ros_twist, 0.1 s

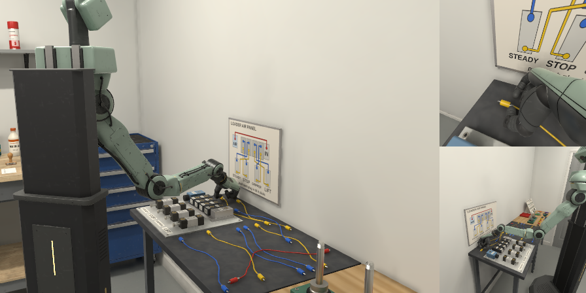R 757 -289 7, 36 33 -87, 68 -74 0, 12, tips 22 34 129, 24 78 130, 8 53 89, -14 48 80. Base. Camera -1187 -768 651, 95 24 -19, 25 -97 0

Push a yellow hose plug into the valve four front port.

twist: {linear: {x: 0.020, y: 0.016, z: -0.026}, angular: {x: 0.00, y: 0.00, z: 0.00}}
gripper: {position: 0.012}
thumb: {thumb_x: 0.000, thumb_y: 0.000, thumb_z: 0.000}
index: {index_x: 0.000, index_y: 0.000, index_z: 0.000}
middle: {middle_x: 0.000, middle_y: 0.000, middle_z: 0.000}
ring: {ring_x: 0.000, ring_y: 0.000, ring_z: 0.000}
cmd_vel: {linear: {x: 0.000, y: 0.000}, angular: {z: 0.00}}
